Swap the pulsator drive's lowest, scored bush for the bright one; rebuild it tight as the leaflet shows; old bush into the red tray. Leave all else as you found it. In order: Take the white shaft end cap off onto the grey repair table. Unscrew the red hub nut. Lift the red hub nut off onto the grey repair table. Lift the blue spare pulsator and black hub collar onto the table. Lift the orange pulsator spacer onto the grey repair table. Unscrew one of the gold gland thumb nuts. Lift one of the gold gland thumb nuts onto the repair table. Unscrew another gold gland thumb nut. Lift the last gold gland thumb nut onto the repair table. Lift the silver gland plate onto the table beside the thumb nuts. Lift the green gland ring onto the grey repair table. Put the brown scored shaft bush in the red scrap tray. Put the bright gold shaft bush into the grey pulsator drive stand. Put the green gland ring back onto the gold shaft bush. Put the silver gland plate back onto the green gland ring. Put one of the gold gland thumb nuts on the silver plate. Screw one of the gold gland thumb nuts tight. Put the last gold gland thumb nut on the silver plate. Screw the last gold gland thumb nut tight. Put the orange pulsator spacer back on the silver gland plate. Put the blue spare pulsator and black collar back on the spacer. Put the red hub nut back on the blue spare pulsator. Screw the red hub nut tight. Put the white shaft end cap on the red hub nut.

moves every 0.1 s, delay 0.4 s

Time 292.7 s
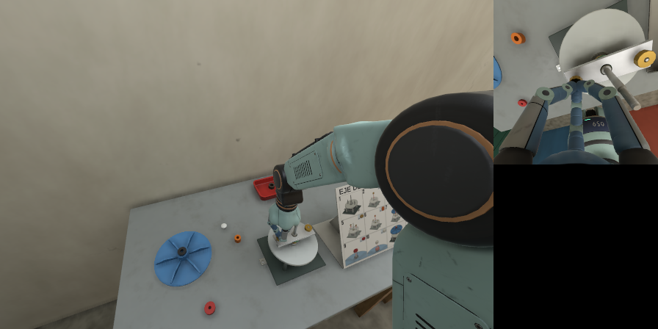C537 R528644340500600499578500438000t500494647i507504647m495505647e543522279

hold
hold
hold
R500500500500475500500
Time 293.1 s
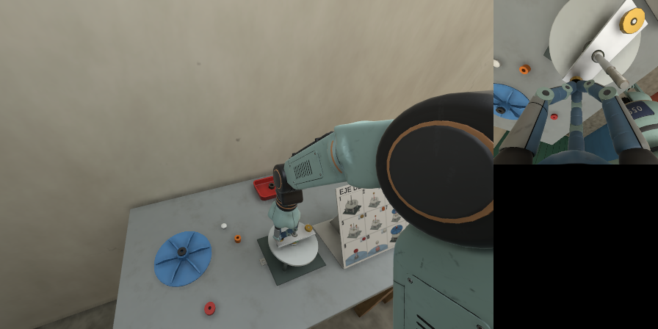C537 R528643340500600500546500411000t500494647i507504647m495505648e544522278

R501500500500450500500t500505498i495497497m506495496
R501500500500441499500
R500500500500441499500
R500500500500439499500m506496496
